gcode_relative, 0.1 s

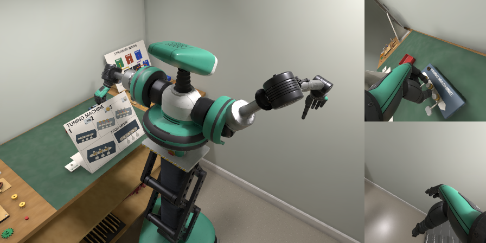R 391 -450 419, 0 0 -100, 100 0 0, 96, tips 15 -12 123, 21 106 124, 4 106 125, -13 107 122, -28 104 102. L 116 771 57, -1 0 -100, 98 -20 -1, 7, tips 15 -31 124, 16 -63 125, 6 -43 73, -10 -40 65, -22 -39 58. Base. Camera -746 -526 1092, 64 44 -62, 60 -80 5

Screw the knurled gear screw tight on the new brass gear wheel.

T2 G91 G1 X0.0 Y0.0 Z0.0 A0.0 B0.0 C0.0 S3.7
T2 M100 (thumb) -0.2 -3.4 -0.1
T2 M100 (index) 0.2 2.9 0.1
